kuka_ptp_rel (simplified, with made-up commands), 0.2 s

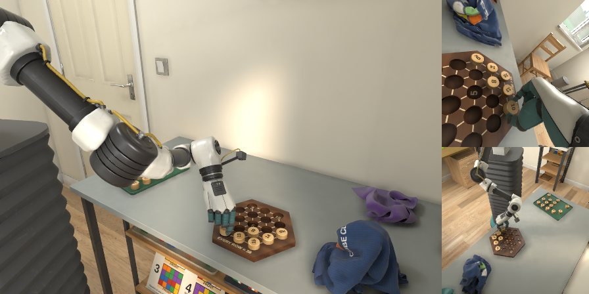R joints -20 50 88 31 -100 149, 164 -596 824, 0 0 -100, -85 -52 0, 17, tips 15 23 124, 15 66 125, 7 45 65, -10 42 58, -21 41 53. Torso joints 448. Base. Camera -492 -715 1359, 90 18 -40, 19 -98 -1

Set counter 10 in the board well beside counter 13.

PTP_REL {A1 0.79, A2 -1.03, A3 -1.08, A4 -1.19, A5 0.21, A6 -0.77}
GRIP(1.8)
